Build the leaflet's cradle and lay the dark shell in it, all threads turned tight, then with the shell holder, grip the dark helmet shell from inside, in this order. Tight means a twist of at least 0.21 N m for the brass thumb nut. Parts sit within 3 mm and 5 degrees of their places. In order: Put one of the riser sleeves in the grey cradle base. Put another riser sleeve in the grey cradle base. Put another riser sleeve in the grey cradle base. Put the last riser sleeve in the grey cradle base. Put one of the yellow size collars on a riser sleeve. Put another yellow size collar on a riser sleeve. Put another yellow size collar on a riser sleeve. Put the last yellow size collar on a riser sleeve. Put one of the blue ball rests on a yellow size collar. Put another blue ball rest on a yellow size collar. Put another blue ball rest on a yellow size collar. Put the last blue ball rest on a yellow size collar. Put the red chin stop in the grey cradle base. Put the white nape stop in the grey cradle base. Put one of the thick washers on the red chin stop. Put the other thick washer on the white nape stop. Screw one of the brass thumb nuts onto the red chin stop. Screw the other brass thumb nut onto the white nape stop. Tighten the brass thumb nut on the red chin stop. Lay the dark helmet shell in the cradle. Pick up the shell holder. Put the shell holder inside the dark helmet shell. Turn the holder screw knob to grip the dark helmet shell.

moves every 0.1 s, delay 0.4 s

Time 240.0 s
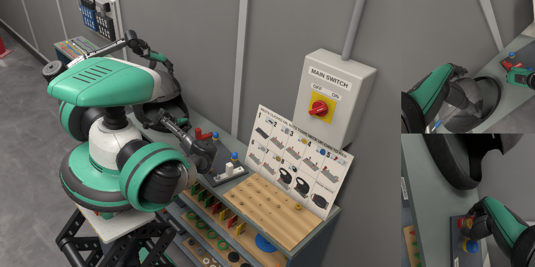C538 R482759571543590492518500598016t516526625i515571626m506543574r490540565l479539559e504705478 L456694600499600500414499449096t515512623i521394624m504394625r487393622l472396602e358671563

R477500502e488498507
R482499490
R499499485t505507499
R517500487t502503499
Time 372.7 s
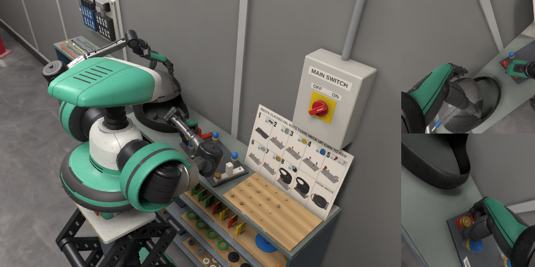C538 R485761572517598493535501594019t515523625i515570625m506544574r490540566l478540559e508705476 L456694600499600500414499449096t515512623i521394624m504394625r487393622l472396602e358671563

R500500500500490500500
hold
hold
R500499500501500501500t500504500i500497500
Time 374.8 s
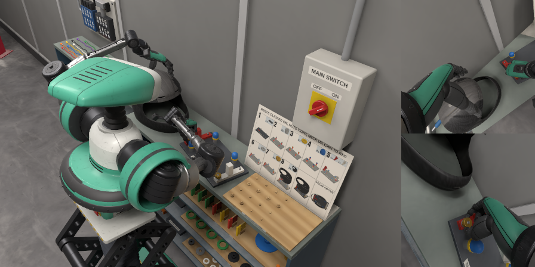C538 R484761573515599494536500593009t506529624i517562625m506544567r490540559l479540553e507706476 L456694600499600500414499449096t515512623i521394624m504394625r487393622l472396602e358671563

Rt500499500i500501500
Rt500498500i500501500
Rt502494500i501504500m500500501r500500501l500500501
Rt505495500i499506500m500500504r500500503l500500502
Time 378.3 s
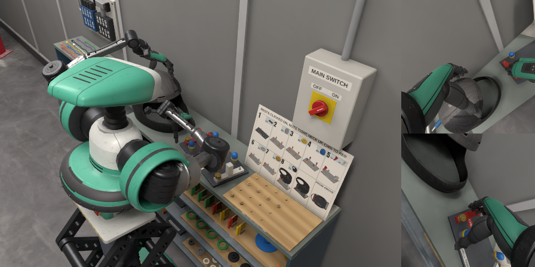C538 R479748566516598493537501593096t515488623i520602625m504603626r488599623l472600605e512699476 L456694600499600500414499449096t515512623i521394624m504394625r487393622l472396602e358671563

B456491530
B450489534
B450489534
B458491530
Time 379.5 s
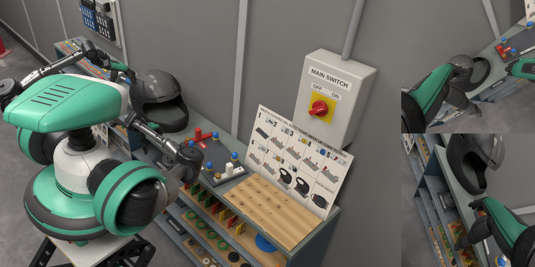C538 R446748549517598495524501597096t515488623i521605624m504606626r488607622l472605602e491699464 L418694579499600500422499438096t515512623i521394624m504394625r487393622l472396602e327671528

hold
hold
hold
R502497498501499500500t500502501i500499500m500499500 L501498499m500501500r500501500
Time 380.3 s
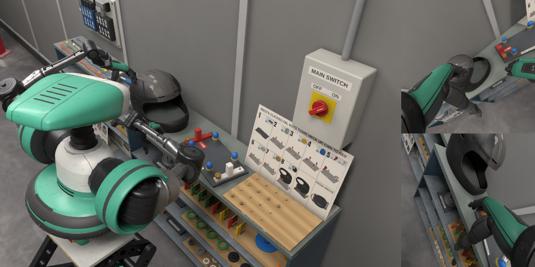C538 R446748548517598495524501597096t515488623i521605624m504606626r488607622l472605602e491699464 L418694579499600500422499438096t515512623i521394624m504394625r487393622l472396602e327671529

R535474484513486499500t500502499i500493499m500488500r500488500l500495503e544491459 L550497513501489500500t500488500i500511500m500512500r500512500l501506503
R534474485513486499500t500501498i500491500m500488500r500488500l500490503 L550504513502489499500t500488500i500511500m500512500r500512500l501510503
R533475485512486500500t500506499i500490500m500494500r500490500l500488503 L543518512502489499500t500488500i500511500m500512500r500512500l500512502
R534475485512486500500t500509500i500496500m500495500r500495500l500492501 L535532510502488499500t500490500i500504500m500502500r500505500l500509501
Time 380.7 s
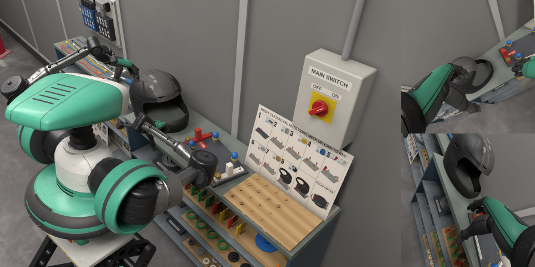C538 R456740544516598512509486599075t515503627i521593626m504595626r488595622l473596606e509697451 L427689581500600501428501431079t515500624i521407626m504406625r488406622l472404606e338672537

R535476486513486500500t500508500i500496500l500495500 L526544507502488499500t500501500i500501500m500501500l500501500
R536477486513487500500t500503500r500499500e521487451 L519550504502488499500t500499500i500502500m500503500r500502500l500504500e512511503
R537479487513487500500t500503500l500499500e517483453 L512553503502488499500t500490498i500508499m500505499r500502500l500504500
R537481488513486500500t500504499i500497499m500498499 L509553503502489499500t500499500i500502500m500502500l500501500
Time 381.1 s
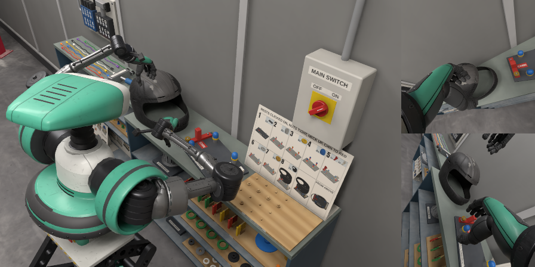C538 R470729539512594533489468594060t515507625i521582626m505583626r488581622l472585609e524694432 L447693587501600502440502420050t515485624i521421626m504421625r488421622l473416609e354674545

R537483488512486500500t500501500i500499500m499499500 L506554501502489499500t500493499i500505499m500503499l500501500
R537485489512486500500 L504552501502489499500t500504500i500498500m500500501
R535486492512488500500i500501500 L503544500502491499500t500503500l500502500
R535487495511490500500e500441495 L501534501502492500500
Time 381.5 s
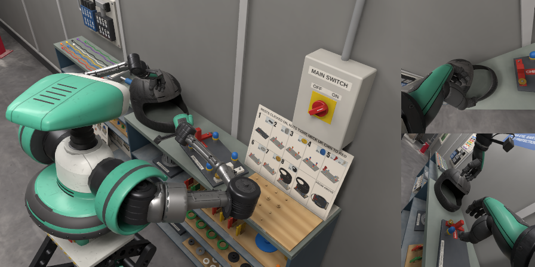C538 R485719534505585552472451583051t515513625i521580626m505580626r488580622l472582609e532687413 L454713589502600504454505411039t515479624i521426625m504424625r488423622l472420609e359679546

R535488494511490500500e496448503 L500530500501493500500
R537489492511488500500e496468503 L500533500501493500500
R540488492512487499500e498489504 L501529500501494499500
R541491492512486499500e501507506 L500519499501496500500
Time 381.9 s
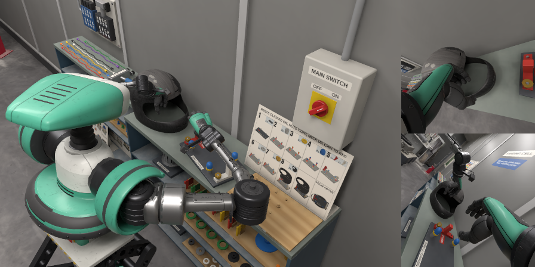C538 R499713530494575566458438566050t515514625i521579626m504579626r488580622l472582609e534669404 L456733589502600507467507406042t515482624i521425625m504424626r488423622l472421609e362686546

R541488492512485499500e502515509
R540490492512486500500e501516515
R534491493510488500500 L500498500
R518495497506493500500
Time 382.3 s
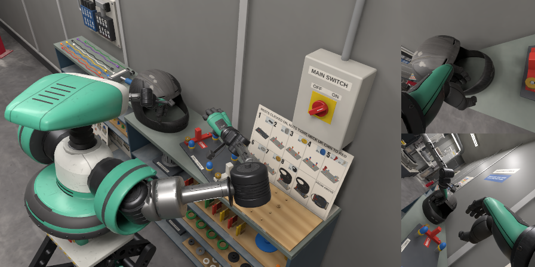C538 R514707528482563576447429547050t515514625i521579625m504579626r488580622l472582609e533662405 L456746589502600508476508403044t515483624i521424625m504424626r488423622l472421609e365690546

hold
R499500501
hold
hold
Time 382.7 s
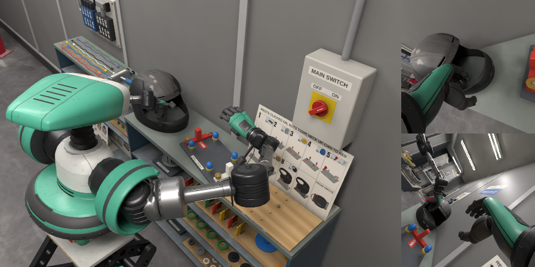C538 R530703525468550580440423524050t515514625i521579625m504579626r488580622l472582609e533667411 L456746589502600508477509403044t515483624i521424625m504424626r488423622l472421609e365690546

hold
hold
L501507504500501500500
L502515508
L502520509
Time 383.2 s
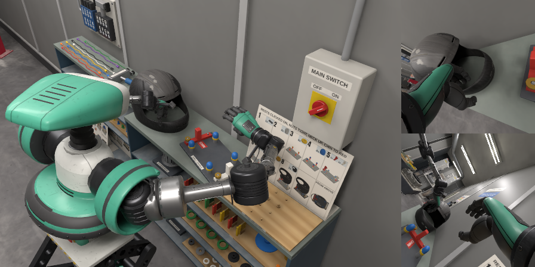C538 R530703525468550580440423524050t515514625i521579625m504579626r488580622l472582609e533667411 L456746589502600508477509403044t515483624i521424625m504424626r488423622l472421609e365690546

L502520508500501499500e505504500
L502520505
L501519504
L500519502500500500500
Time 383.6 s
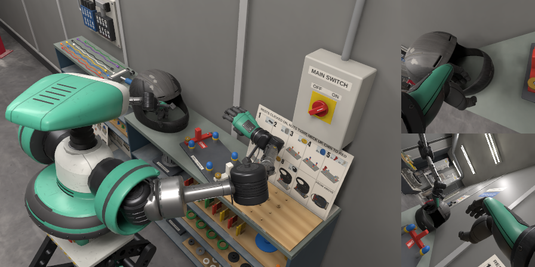C538 R529703525468550580440423524050t515514625i521579625m504579626r488580622l472582609e533667411 L457751592502600508476508403044t515483624i521424625m504424626r488423622l472421609e366692546

L500518501
L500515500
L500511500
hold
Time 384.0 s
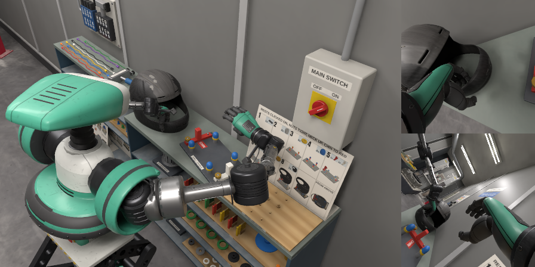C538 R530703525468550580440423524050t515514625i521579625m504579626r488580622l472582609e533667411 L458759593503600508475508404044t515483624i521424625m504424626r488423622l472421609e368694545

L500501500
hold
hold
Lt500495500i500504500m500506499r500505500l500505500
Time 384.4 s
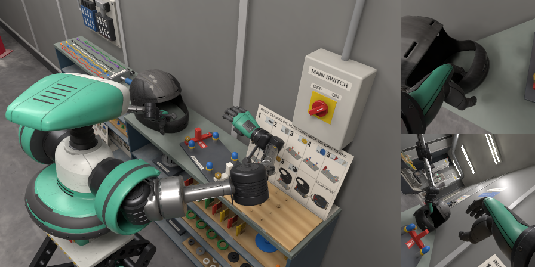C538 R530703525468550580440423524050t515514625i521579625m504579626r488580622l472582609e533667411 L458764593503600508475508404044t515483624i521424625m504424626r488423622l472421609e369696545

hold
Li500504500m500506499r500505500l500505500
Lt500497500i500504500m500505500r500505500l500505500
Lt500497500i500504500r500505500l500505500
Li500504500m500504500r500505500l500505500
Lt500497500i500504500m500504500r500505500l500505500
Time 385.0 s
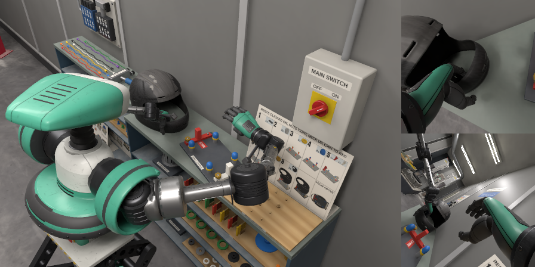C538 R530703525468550580440423524050t515514625i521579625m504579626r488580622l472582609e533667411 L458764594503600508475508403035t515478624i521428625m504429625r488428622l472426609e369696545

Lt500497500i500504500m500504500r500505500l500505500
Lt500496500i500504500m500504500r500505500l500505500
Li500504500m500505500r500505500l500506500
Lt500496500i500504500m500505500r500505500l500506500
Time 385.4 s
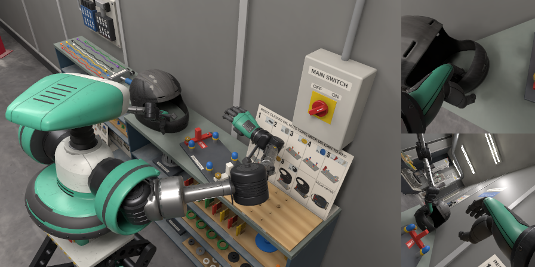C538 R530703525468550580440423524050t515514625i521579625m504579626r488580622l472582609e533667411 L458764594503600508475508403027t515475624i521433625m504435625r488434622l472432609e369696545

Lt500496500i500504500m500499500r500500499l501506500
Lt500496500i500504500m500498500r500499500l501500500
Lt500496500i500504500r500498500
L500500499t500496500
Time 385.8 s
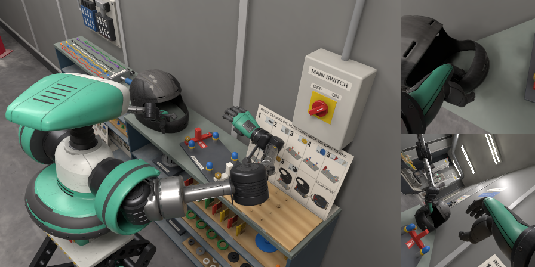C538 R530703525468550580440423524050t515514625i521579625m504579626r488580622l472582609e533667411 L458764594503600508475508404018t515472624i521438625m504439625r487439622l472439610e369696545

Lt500496500i500499500
Lt499496501i500499500
Lt499496501
Lt500495500
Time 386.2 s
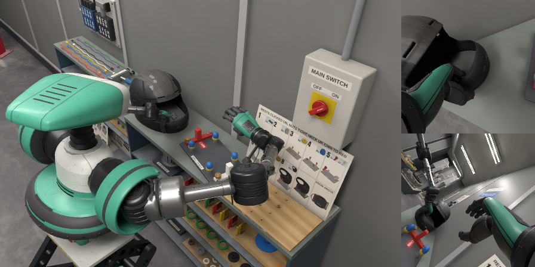C538 R530703525468550580440423524050t515514625i521579625m504579626r488580622l472582609e533667411 L458764594503600508475508404013t516467624i521441626m504437625r487438622l473439610e369696545

Lt501492497i500506498m500502499r500501499l500501500
Lt503478490i499514495m500507497r500503499l500502499
Lt505466481i499521491m500510495r500505498l500503499
L500498500502500501500t505463479i499522490m500510496l500503499
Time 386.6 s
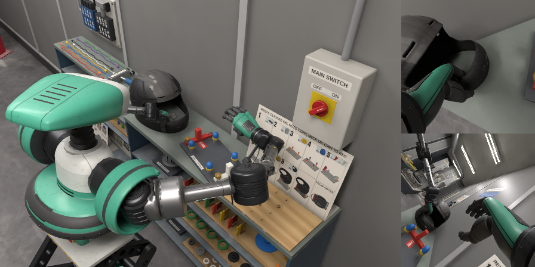C538 R530703525468550581440423524050t515514625i521579625m504579626r488580622l472582609e533667411 L458764593503600508475508404010t515463625i521439626m504437625r487438622l473439610e369696545

L500497498505500503500
L501495497508501504500r501504499
L501493495511501506500
L501491494514501507500t504465480m501509496l501503499
L502487491517502509500e509499501
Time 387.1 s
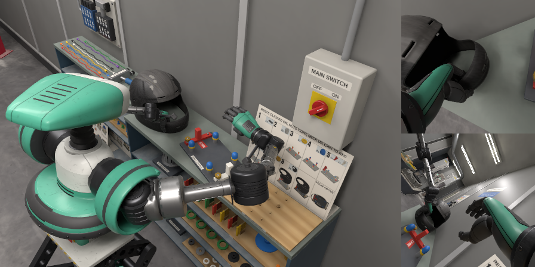C538 R530703525468550580440423524050t515514625i521579625m504579626r488580622l472582609e533667411 L458764593501600509475509404005t515461624i523441625m504440624r487440621l473439609e370696545

L503478488514502507500e506495502
L504464484507501502500e498490503
L504455481500500498500t499461479i496518492m500506497l501504499e492485504
L504450480497501495500
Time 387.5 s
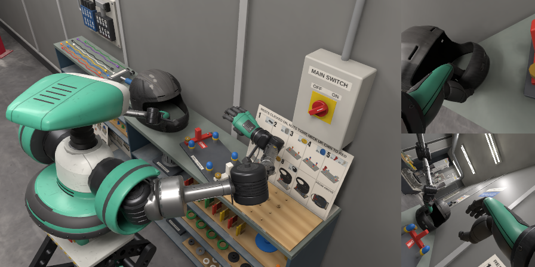C538 R530703525468550580440423524050t515514625i521579625m504579626r488580622l472582609e533667411 L458762592494597525472522407005t518462624i525442625m504441625r488440621l472438609e372697545

L504450481495501494500
L504451481495501494500
L503453481494501494500
L503453481494501493500t499461479i495517493l502506499
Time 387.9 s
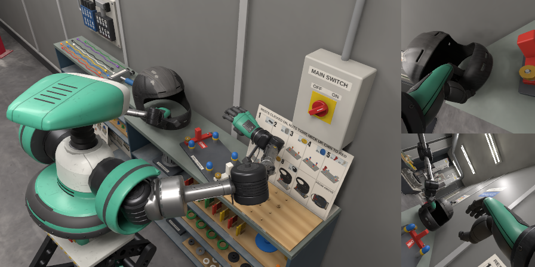C538 R530703525468550580440423524050t515514625i521579625m504579626r488580622l472582609e533667411 L459749585494596527470524408007t519464625i524444624m504441625r488440621l473436610e369691546

L503452481494501492500
L503453480493501492500e495485501
L504454480492501492500e496485501
L505454480492502492500t498461479i501517493r500504499e498487501
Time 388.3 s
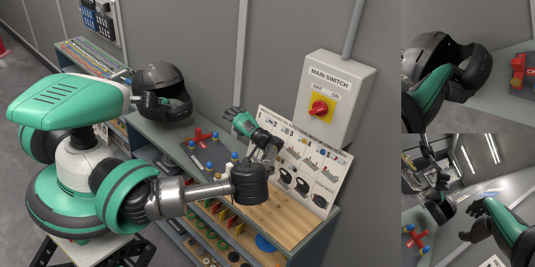C538 R530703525468550580440423524050t515514625i521579625m504579626r488580622l472582609e533667411 L461731577504599514471514405007t519464625i524444624m504441625r488440621l473436610e364686547

L506454480492502492500e500489501
L507454481492503492500e501490501
L507454482491503491500t496461479m501506497r500504498e503490501
L507454483490504491500e504491502
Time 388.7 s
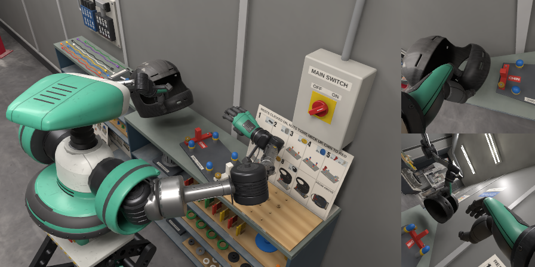C538 R530703525468550580440423524050t515514625i521579625m504579626r488580622l472582609e533667411 L463713568517598497471502404007t519464624i519443624m504442624r488441621l474438610e362681547

L508454484490504490500e505491502
L509454485489504490500
L509455486489504489500t495461478l500503499
L509458487489505489500
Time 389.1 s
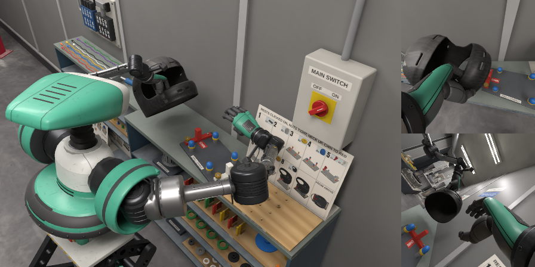C538 R530703525468550580440423524050t515514625i521579625m504579626r488580622l472582609e533667411 L466695560530593478467488406007t519464625i522443624m504442624r488441621l475438610e363677547

L508460490489505489500
L508462492489505489500
L508466494489504489500t494462479r501503499
L508468495489504489500
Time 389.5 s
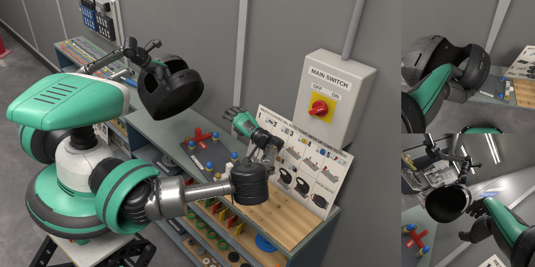C538 R530703525468550580440423524050t515514625i521579625m504579626r488580622l472582609e533667411 L470677553542580456459474413007t519464624i522443624m505442624r487442621l475439609e366675548

L508470496489504488500
L508473497489504488500
L508476498489504488500t494462479i498518493e505503500
L508479500488504487500e505505500
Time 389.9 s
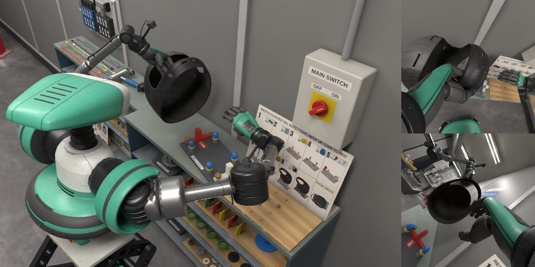C538 R530703525468550580440423524050t515514625i521579625m504579626r488580622l472582609e533667411 L474662550550561438448463423006t519463624i522442624m505442624r488442620l475440609e370675549

L508481501488504487500t494462479i498519492l498499500
L508484502488504488500
L508486501489504488500t494463479i497521491m500506497
L508490502490503489500
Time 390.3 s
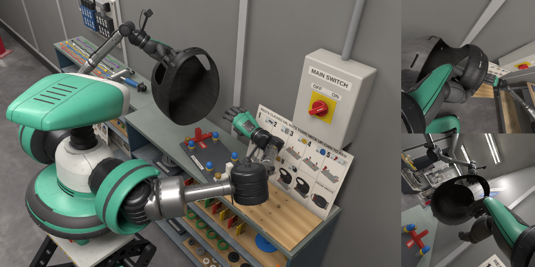C538 R530703525468550580440423524050t515514625i521579625m504579626r488580622l472582609e533667411 L478651549554537424437458435006t518462624i522441625m505442624r488443620l475441608e373677549

L506493502492502490500
L504495501494501492500t497465480i504521492
L503496500497501495500
hold
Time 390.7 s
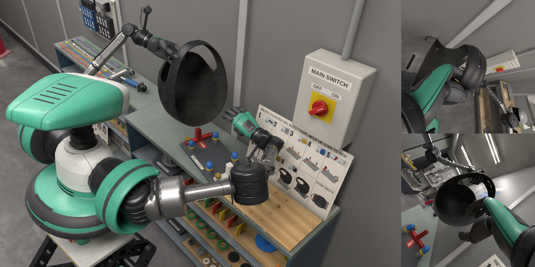C538 R530703525468550580440423524050t515514625i521579625m504579626r488580622l472582609e533667411 L482645549554511416427457447005t515461624i518440625m504442624r488444620l473440609e376683548

L500498499502500498500
Lt497466481i503524490r500501500
L499498499503500499500
Li501522491
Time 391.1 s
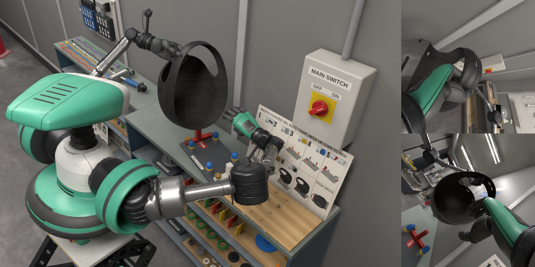C538 R530703525468550580440423524050t515514625i521579625m504579626r488580622l472582609e533667411 L484643550552497415422458453005t514461623i516439625m504442624r488445620l473440609e378686548

hold
Li494522490r500503499
L499498498
hold
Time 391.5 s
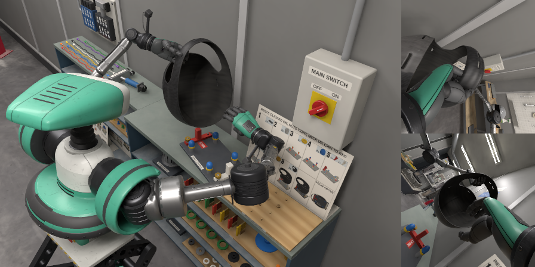C538 R530703525468550580440423524050t515514625i521579625m504579626r488580622l472582609e533667411 L484643550553498415422459453005t515461624i526440626m505442624r488444620l473440609e378686548

hold
hold
L499498498503500498500t497465480r500504498
L499497497
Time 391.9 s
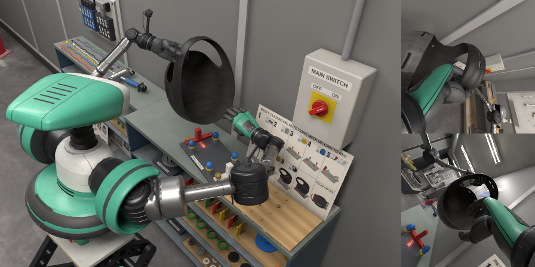C538 R530703525468550580440423524050t515514625i521579625m504579626r488580622l472582609e533667411 L484643550552498415422459453005t515461624i527440626m505442624r488445620l473440609e378686548

Lt497465481i492523490
hold
hold
R502503515505498500500
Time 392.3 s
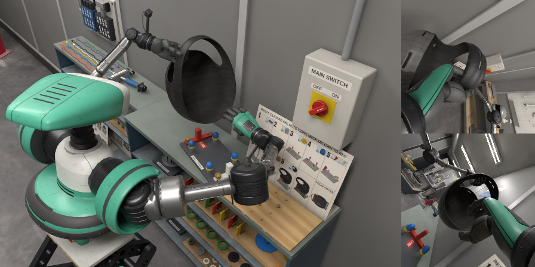C538 R530703525468550580440423524050t515514625i521579625m504579626r488580622l472582609e533667411 L484643550552498415422460453005t515461624i527440626m505442624r488444620l473440609e378686548

R502506531509497500500
R498511538509497500500 Lt498465481i493525489
R494511536506498499500
R491512531504499500500 Li494526488r501504498
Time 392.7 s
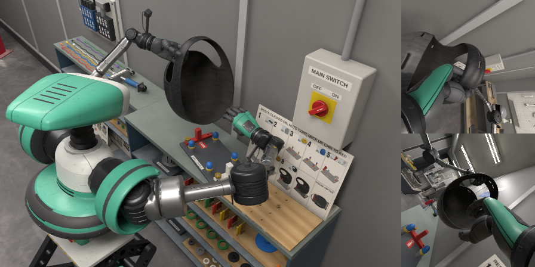C538 R530703525468549581440423523050t515514625i521579625m504579626r488580622l472582609e533669414 L484643550553498415422460453005t515461624i526440626m505442624r488445620l473440609e378686548

R488511528502500500500
R488512525
R489511524
R491510521 Lt498466481i499524489m500505498r500501500
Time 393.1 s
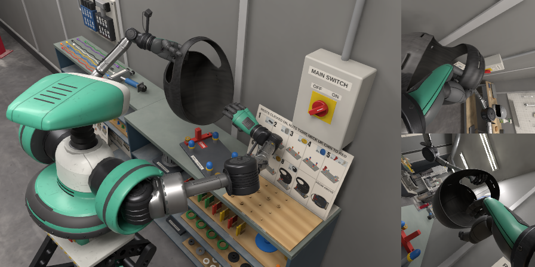C538 R529707541464541584439421512050t515514625i521579625m504579626r488580622l472582609e527678432 L484643550553498415422460453005t515461624i523439626m504442624r488445620l473440609e378686548

R491508518
R493507515 Li501526489
R494506513 Lt502468483i504524490m501507497
R494505511
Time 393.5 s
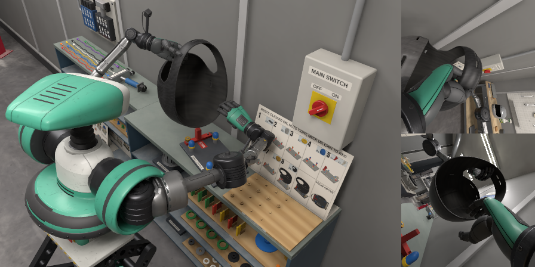C538 R524712551463540584440421511050t515514625i521579625m504579626r488580622l472582609e519685444 L484643550553498415422460452005t515461624i521439626m504443624r488447619l473440609e378686548

R494505509 L499497498501501500500
R496503505r499496500
Rr499495499
R500500500r500494499
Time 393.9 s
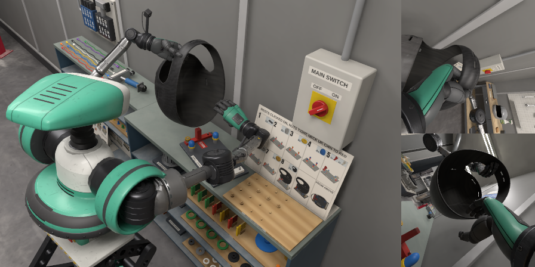C538 R521715558464539584439421511050t515514625i521579625m504579626r488583622l472582609e511690453 L484643550553499415422461452005t511460623i515438625m504441624r488446620l473440609e377686548

Rr500493499
Rr500493500 Lt503468483i504526489r500503499
Rt500503500i500497500m500497500r500498500l500498500
Rt500505500i500495500m500494500r500499500l500495500
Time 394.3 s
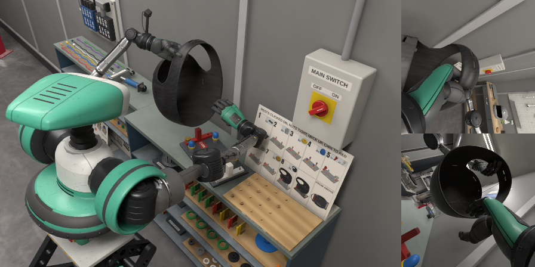C538 R520716560464539585439421511050t515514625i521579625m504579626r487583621l472582609e506693456 L484643550553499415422460451005t511460623i515438625m504441624r488446620l473440609e377686548

Ri500495500m500499500r501499500 Li499525489m500506497
Rt500505499i500495500r501499500l500495500
Rt500504500i500495500l500495500 Li499527488m500505498r501502499
Rt500504500i500495500l500495500
